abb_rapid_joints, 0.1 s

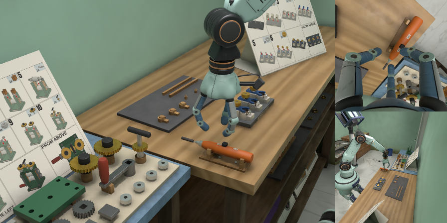R joints -41 23 103 -9 46 -43, 355 315 87, 1 0 -100, 0 100 0, 47, tips 0 -33 146, 27 15 146, -27 15 146. Torso joints 225. Base. Camera -14 1125 584, 48 -75 -46, -85 -53 -2
MoveAbsJ [-40.5,23.3,103.1,-9.3,46.0,-43.3], vmax, fine, tool0;
g_MoveTo 47.2;
Set_thumb [0.0,-32.7,146.0];
Set_index [27.2,15.3,145.6];
Set_middle [-26.8,15.3,145.9];
Set_torso [225.5];
Set_base [0.0,0.0,0.0];

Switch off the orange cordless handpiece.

MoveAbsJ [-40.6,23.3,103.1,-9.4,46.1,-43.1], vmax, fine, tool0;
g_MoveTo 51.9;
Set_thumb [0.0,-33.9,146.3];
Set_index [29.8,17.0,146.1];
Set_middle [-29.3,16.9,146.3];
Set_base [0.0,0.1,0.0];
